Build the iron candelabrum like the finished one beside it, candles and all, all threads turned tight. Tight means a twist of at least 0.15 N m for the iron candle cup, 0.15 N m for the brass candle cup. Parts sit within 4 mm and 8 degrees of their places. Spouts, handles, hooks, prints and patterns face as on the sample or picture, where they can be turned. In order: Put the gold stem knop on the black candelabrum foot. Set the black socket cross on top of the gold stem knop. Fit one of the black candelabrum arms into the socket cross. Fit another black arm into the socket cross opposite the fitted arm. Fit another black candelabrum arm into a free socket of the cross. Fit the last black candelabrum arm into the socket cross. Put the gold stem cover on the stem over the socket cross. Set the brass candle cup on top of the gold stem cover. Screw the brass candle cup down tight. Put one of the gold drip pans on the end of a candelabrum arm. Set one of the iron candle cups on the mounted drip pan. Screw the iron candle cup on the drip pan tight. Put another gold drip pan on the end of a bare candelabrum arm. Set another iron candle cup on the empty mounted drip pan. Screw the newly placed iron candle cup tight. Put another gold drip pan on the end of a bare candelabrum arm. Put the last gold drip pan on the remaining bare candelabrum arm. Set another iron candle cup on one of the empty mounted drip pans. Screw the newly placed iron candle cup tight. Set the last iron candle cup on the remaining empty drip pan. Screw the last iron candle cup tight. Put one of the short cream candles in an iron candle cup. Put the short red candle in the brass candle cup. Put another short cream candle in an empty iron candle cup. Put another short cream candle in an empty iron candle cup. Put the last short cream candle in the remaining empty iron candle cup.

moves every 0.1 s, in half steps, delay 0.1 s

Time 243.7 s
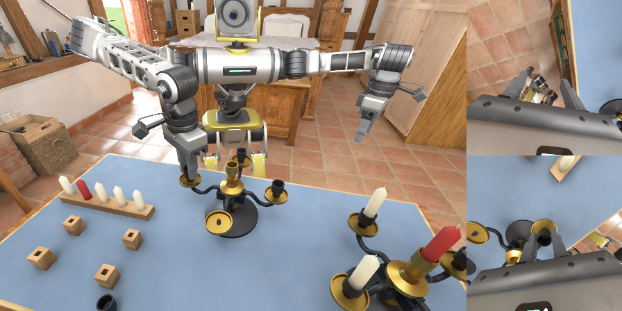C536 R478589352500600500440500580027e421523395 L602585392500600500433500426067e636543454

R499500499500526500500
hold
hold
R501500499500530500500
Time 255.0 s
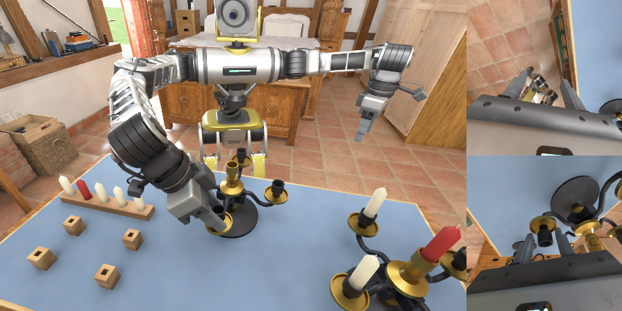C536 R498589320546588510478500598042e445542382 L602585392500600500433500426067e636543454

R496498502487450537500
R496500502486446536500
R497500500483448533500
R497500497478450529500
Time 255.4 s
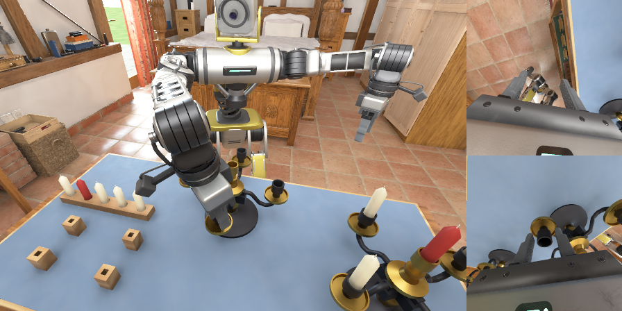C536 R498589320515598511443500582042e468543383 L602585392500600500433500426067e636543454

R494498497478446523500
R497498500486428512500
R501498499494408503500
R500500500500398500500e499498499
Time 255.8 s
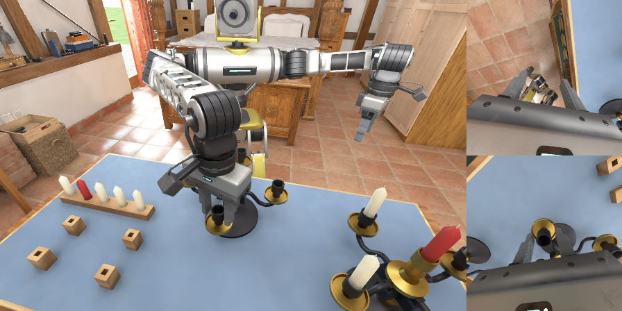C536 R497589320500600500410500544042e463537383 L602585392500600500433500426067e636543454

R499502501501396499500
R500500500501396499500
R500500500500394500500
R503500500500394500500e503500500
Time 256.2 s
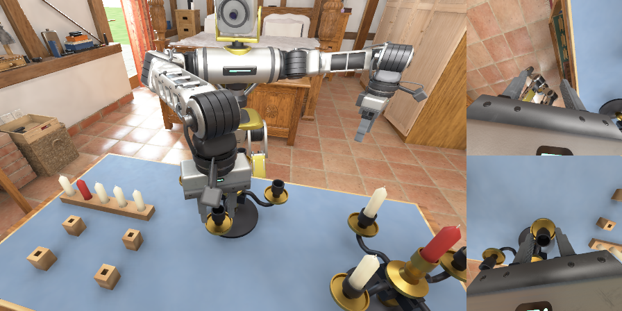C536 R497589320500600500406500466042e462537383 L602585392500600500433500426067e636543454

R500500500500396500500
R500500500500396500500
R500502500501396501500
R500500500501396501500e507498501
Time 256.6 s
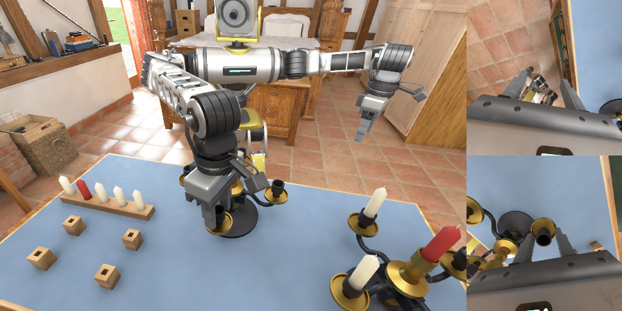C536 R497589320500600500450500413042e462538383 L602585392500600500433500426067e636543454

R500498500500396500500
R500498500500396500500
R500502500501394499500
R501500499501394499500
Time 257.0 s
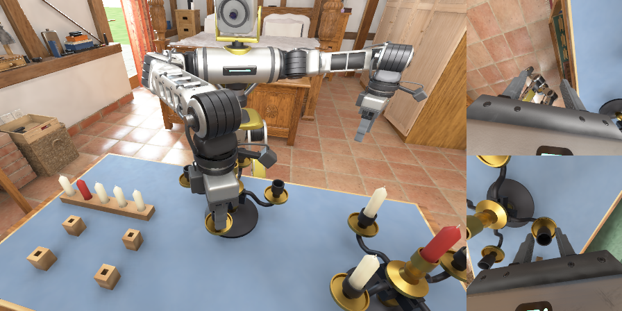C536 R497589320500600500537500407042e462538383 L602585392500600500433500426067e636543454

R499500499500396500500
R500500500500396500500e499500501
R500500500500400500500
R500500500500414500500
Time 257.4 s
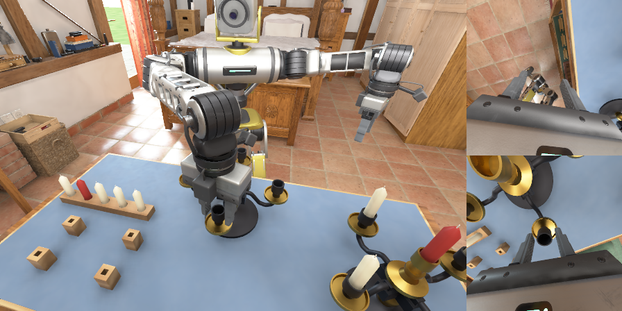C536 R497589320500600500592500462042e462539382 L602585392500600500433500426067e636543454

R500502500500434500500
R500500500500464500500
hold
hold
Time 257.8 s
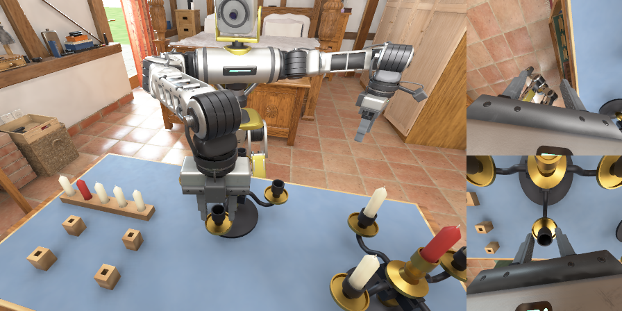C536 R497589320500600500600500501042e462540382 L602585392500600500433500426067e636543454

R500500500500508500460
R500500500500548500460e501494501
R500500500500592500466
R500500500500610500500
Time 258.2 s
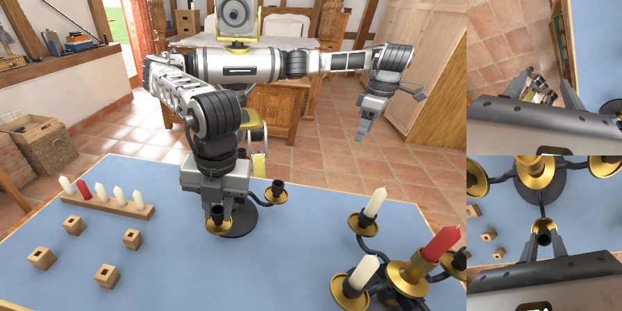C536 R497589320500600500597500476026e462539382 L602585392500600500433500426067e636543454

R500500500500614500500
R500500500499616501500e501494501
R500500500499614501500
R500500500500614500500
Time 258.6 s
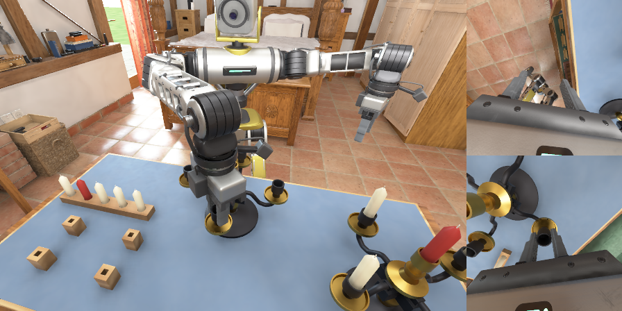C536 R497589320500600500544500410026e462539383 L602585392500600500433500426067e636543454

R501500499500614500500
R501500499499614501500e504494501
R500500497499614501500
R500500497500614500500
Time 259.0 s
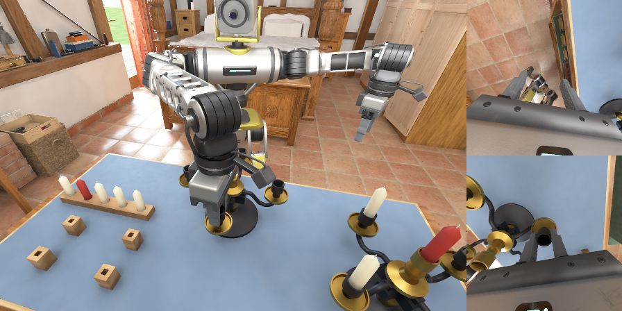C536 R497589320500600501459500409026e463538383 L602584392500600500433500426067e636543454

R500500497497616500500
R500498497497616500500e496490502
R500500497499614501500
R500498497499614501500
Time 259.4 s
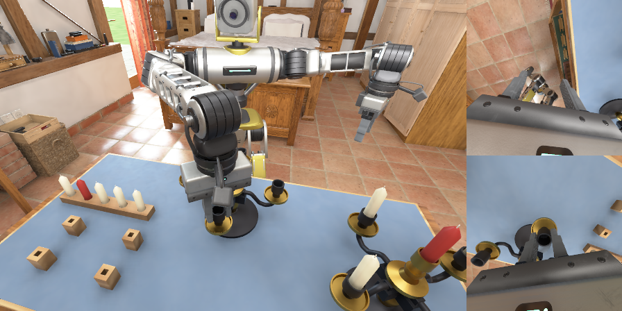C536 R497589320500600501404500473026e463538383 L602585392500600500433500426067e636543454

R499498499499614501500
R497498497499614501500e502492504
R497498497499616501500
R497498497499616501500
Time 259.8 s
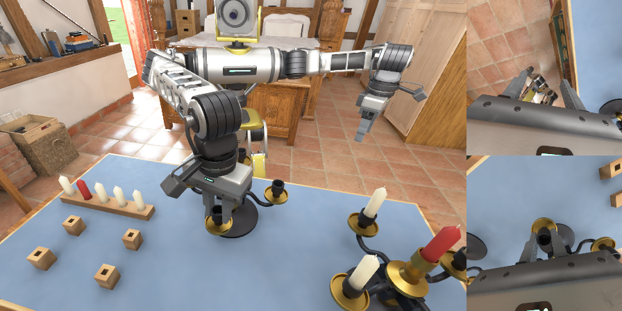C536 R498589320500600501417500556026e463537383 L602585392500600500433500426067e636543454

R497498497499614501500
R497498497499614501500e503492503
R497498497499616501500
R499498499499616501500
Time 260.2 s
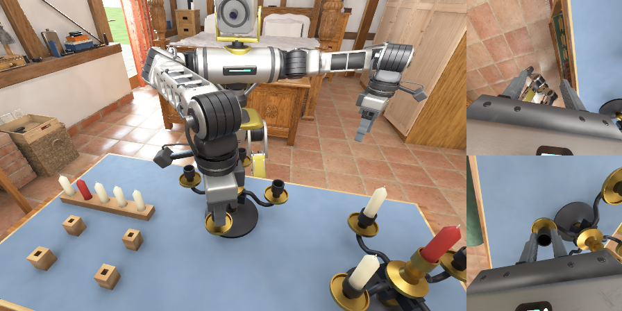C536 R498589320500600500490500600026e463536383 L602585392500600500433500426067e636543454

R499498499499606501500
R499498499500566500500
hold
hold
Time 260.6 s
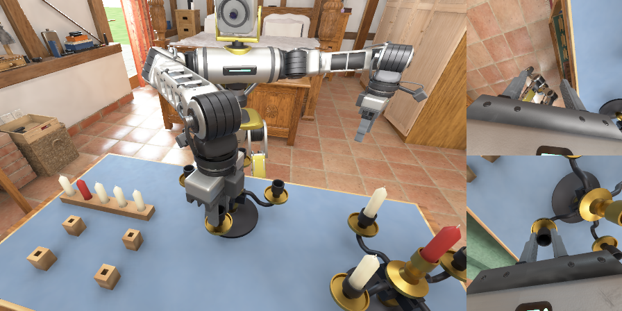C536 R498589320500600501550499586026e464536383 L602585392500600500433500426067e636543454

R499498499499500501500
hold
hold
R499498499500450500510
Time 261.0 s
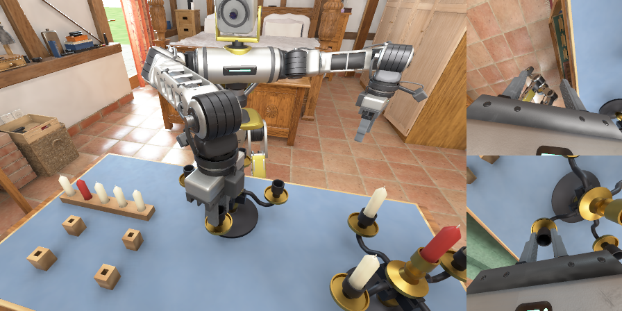C536 R498589320500600500551500586026e463536383 L602585392500600500433500426067e636543454

R499498499500400500500e501498501
R497500500500384500500
R500500500500384500500
R500502500501384501500
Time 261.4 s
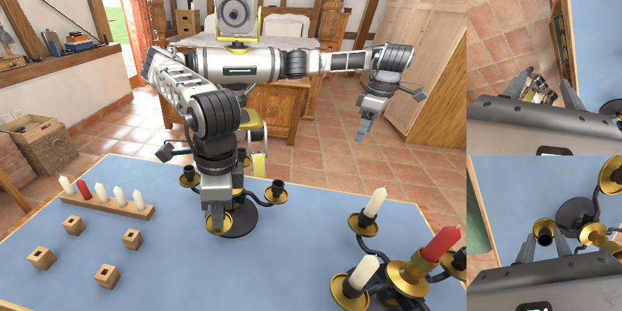C536 R497589319500600500494500600036e463536383 L602585392500600500433500426067e636543454

R500502500501382501500e504502501
R501502501501382499500
R501500501501384499500
R500500500500384500500
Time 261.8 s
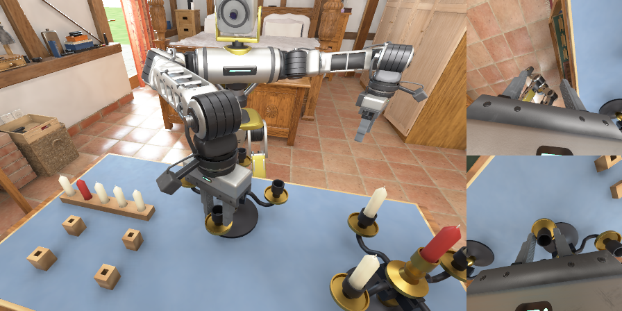C536 R497589320500600500412500548036e463537383 L602585392500600500433500426067e636543454

R500500500500384500500
R499500501500384500500e500498500
R500500500500384500500 Le500496503
R500498500501384501500
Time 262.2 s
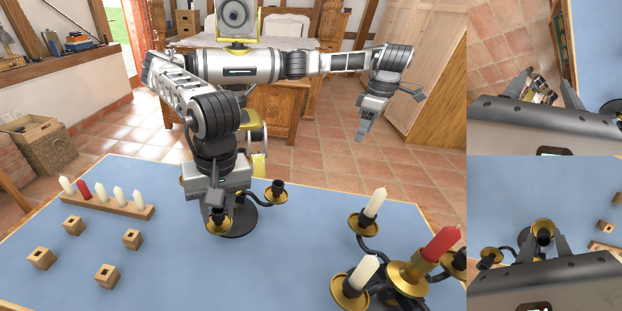C536 R497589320500600500404500473036e462537383 L602585392500600500433500426067e636543454

R500500500501382501500
R500502500501382499500
R500500500501384499500
R500500500500384500500e500498500
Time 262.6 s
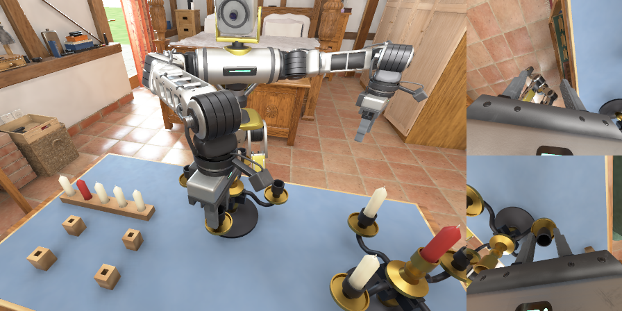C536 R497589320500600501472501404036e463538383 L602585392500600500433500426067e636542454

R500500500500384500500
R500500500500384500500
R500500500500384500500
R500500500500384500500
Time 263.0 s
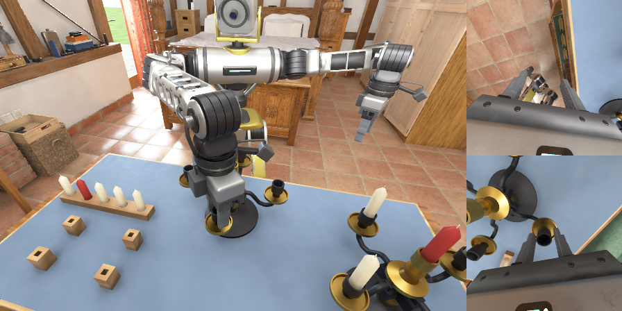C536 R497589320500600500557500418036e462539382 L602585392500600500433500426067e636542454

R500500500500382500500e500496500
R500502500500382500500
R500500500500400500464
R500500500500484500500
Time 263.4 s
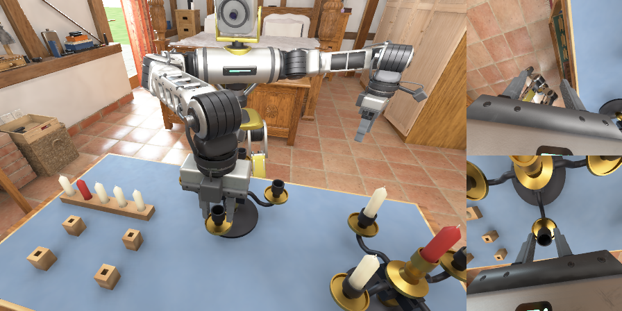C536 R497589320500600500600500492036e462539382 L602585392500600500433500426067e636542454

R499500499500572500500
R499500499500610500500
R500500500500616500500e503496500
R500500500500616500500
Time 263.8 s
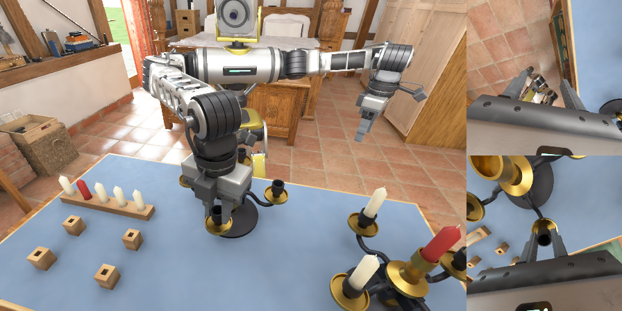C536 R497589320500600500583500445026e462540382 L602585392500600500433500426067e636542454

R500500500499616501500
R500500500499616501500e501492501
R499500499500616500500
R500500497500618500500
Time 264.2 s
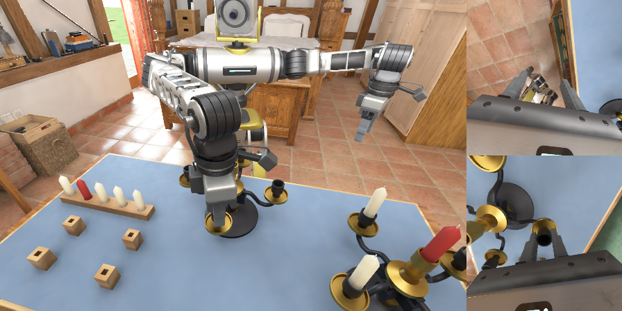C536 R497589320500600500509500400026e462538383 L602585392500600500433500426067e636542454

R500498497499618501500
R500498497499616501500
R499498499499616501500e499490504
R499498499497618500500
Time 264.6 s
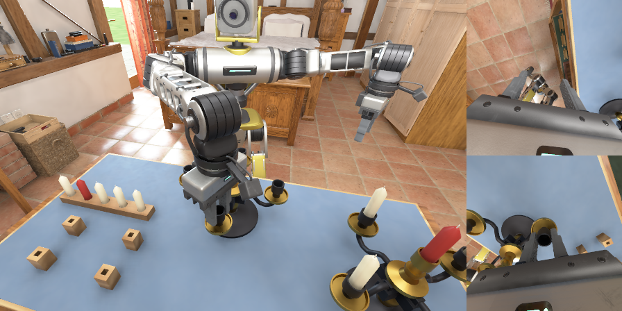C536 R497589320500600501428500430026e463539383 L602585392500600500433500426067e636542454

R499498499499618501500
R500498497499616501500
R500498497499616501500
R499498499499618501500e501494501
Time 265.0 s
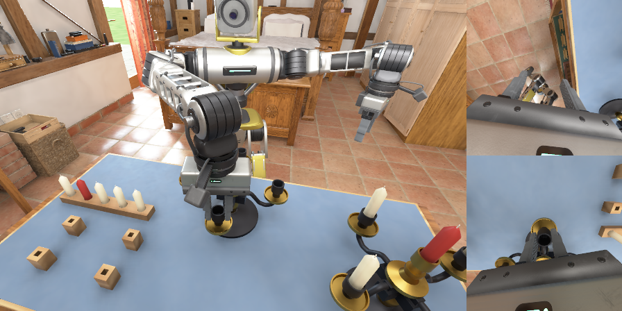C536 R497589320500600501401500512026e463538383 L602585392500600500433500426067e636542454

R499498499499618501500
R499498499499616501500
R499498499499616501500e504492501
R499498499499618501500
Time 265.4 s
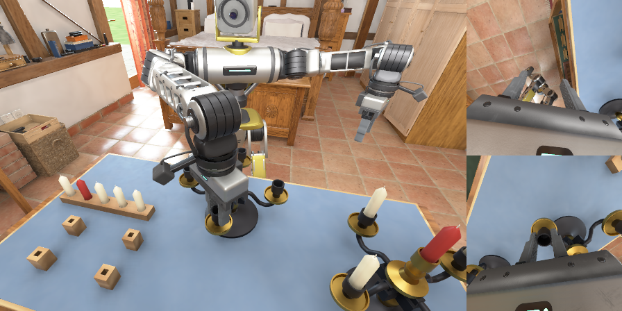C536 R497589320500600500447500585026e463537383 L602585392500600500433500426067e636542454

R499498499499618501500
R499498499499616501500
R499498499499608501500e504494501
R499498499500568500500
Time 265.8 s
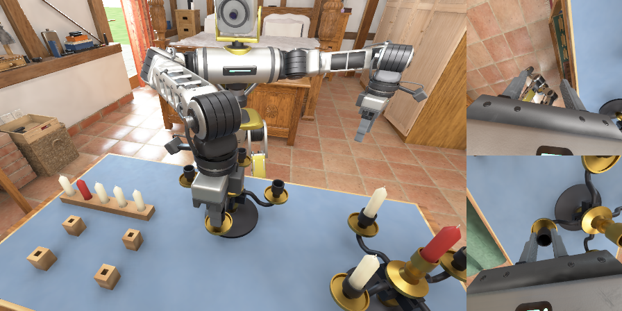C536 R497589320500600500533500595026e463536383 L602585392500600500433500426067e636542454

hold
hold
hold
R499498499500450500510
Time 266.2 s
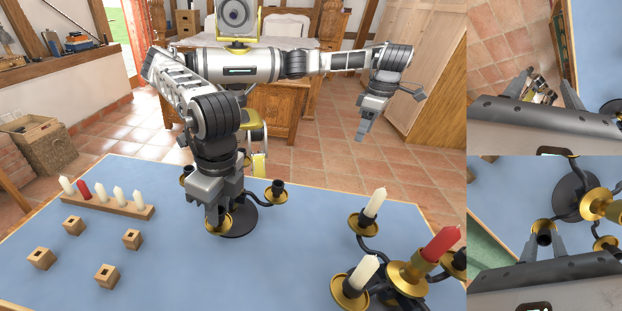C536 R497589320500600500551500586026e463536383 L602585392500600500433500426067e636542454

R499498499500400500500
R499502501501384501500e503502500
R500502500501384501500
R501500501500384500500
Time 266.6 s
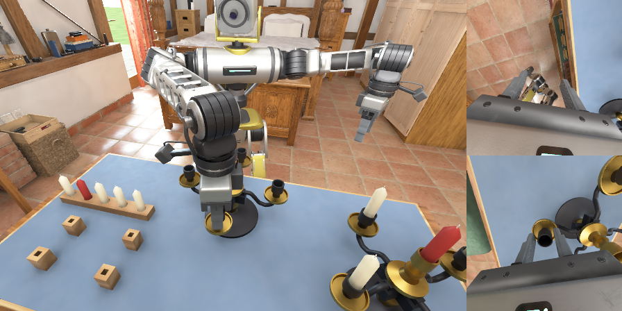C536 R497589319500600500483500598036e463536383 L602585392500600500433500426067e636542454

R501502501501384499500
R500500500501382499500e503500500
R500500500500382500500
R500498500500384500500
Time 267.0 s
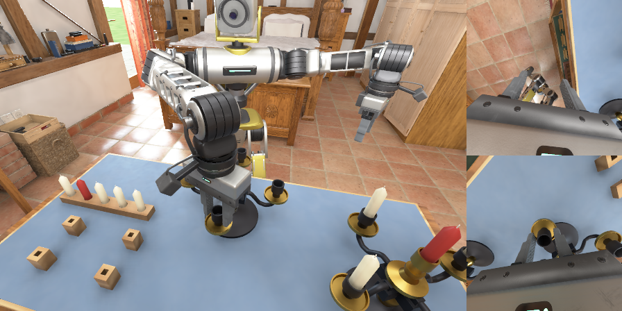C536 R497589320500600500412500548036e463537383 L602585392500600500433500426067e636542454

R500500500500384500500
R500502500500384500500
R500502500501384501500
R500500500501384501500e506498503
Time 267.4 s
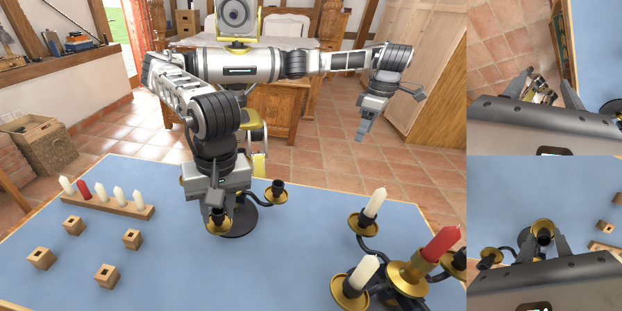C536 R497589320500600500407500462036e462538383 L602585392500600500433500426067e636542454

R501500501501382499500
R500498500501382499500
R499500499500384500500
R500500500500384500500
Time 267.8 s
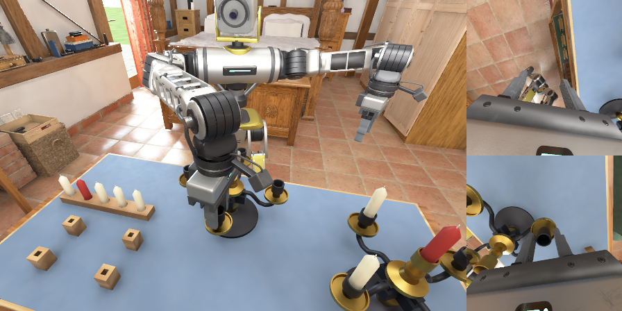C536 R497589320500600501462501408036e463538383 L602585392500600500433500426067e636542454

R500500500500384500500e500498500
R500500500500384500500
R500500500500384500500
R500500500500384500500
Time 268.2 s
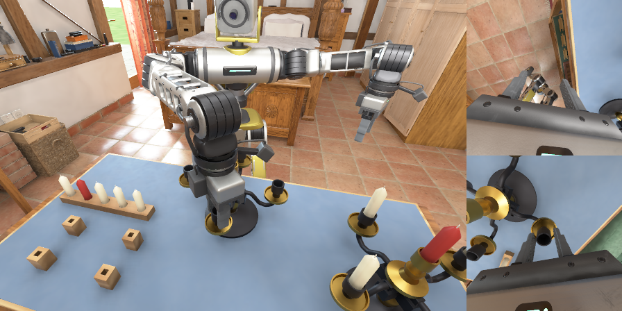C536 R497589320500600500557500418036e462539383 L602585392500600500433500426067e636542454

R500500500500382500500
R500500500501382499500e503498500
R500500500501400499464
R500500500500484500500
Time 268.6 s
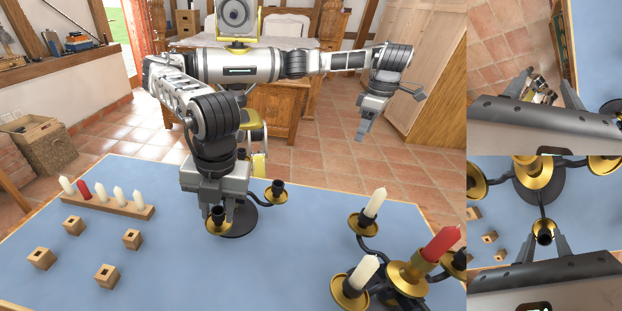C536 R497589320500600500598500482036e462539382 L602585392500600500433500426067e636542454

R500502500499570501500
R500502500499610501500
R501502501500616500500e503494500
R501500501500616500500
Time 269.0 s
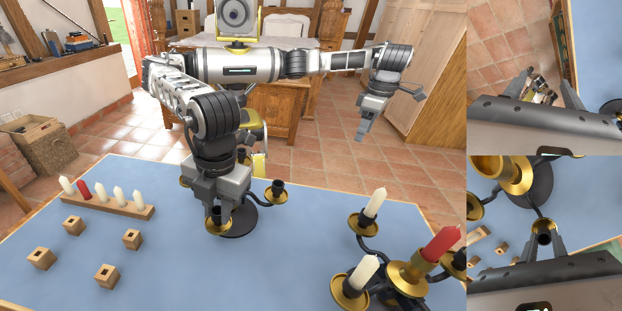C536 R497589320500600500583500445027e462539382 L602585392500600500433500426067e636542454

R501500501500616500500
R503500500500616500500
R503500500500618500500
R501500499500618500500e503496503
